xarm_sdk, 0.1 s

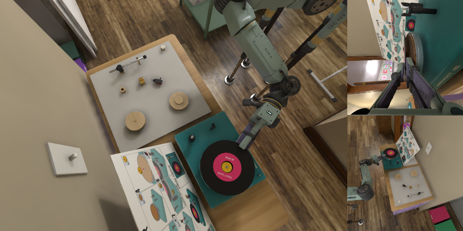R 850 138 100, 99 6 -12, -12 -1 -99, 3. Base. Camera 1047 31 683, -19 -22 -96, -67 75 -4
arm.set_servo_cartesian([850.2, 138.1, 100.1, -96.9, -0.1, -86.5])
arm.set_gripper_position(25)
base.move(0.0, 0.0, 0.0)

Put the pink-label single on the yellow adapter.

arm.set_servo_cartesian([845.7, 137.4, 94.8, -99.7, -0.1, -86.5])
arm.set_gripper_position(121)
base.move(-0.1, 0.0, 0.0)
